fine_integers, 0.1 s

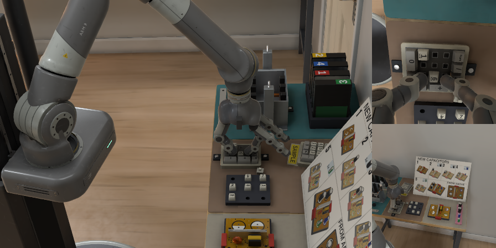R 484 244 44, 0 0 -100, 97 23 0, 19, tips 0 -22 176, 30 123 158, 0 20 178, -30 123 159. Camera 812 -1008 1180, -28 73 -63, 95 30 -7
48437,24409,4391,19542,24572,49,1916,0,-2232,17581,3034,12319,15842,0,2014,17804,-3034,12293,15851

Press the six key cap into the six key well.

49048,24529,5350,19249,24211,919,1989,0,-2237,17590,3034,12359,15814,0,2025,17808,-3034,12339,15805
